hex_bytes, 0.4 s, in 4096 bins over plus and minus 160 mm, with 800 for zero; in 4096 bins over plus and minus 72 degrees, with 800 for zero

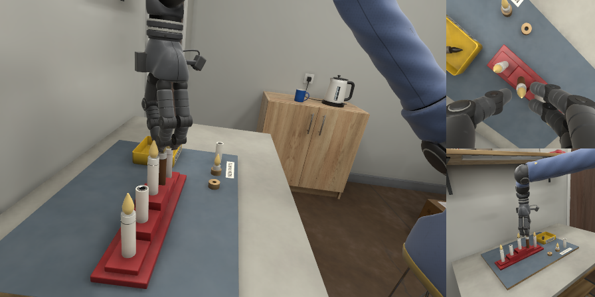R -97 190 487, 1 100 0, 58 0 -81, 27, tips 0 -26 177, 15 24 178, -15 24 178. Camera 1198, 5 38 92, 99 -12 0

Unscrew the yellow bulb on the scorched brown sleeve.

8047F8947800800800E0580082B7FE8007D77FF8007CF7FF
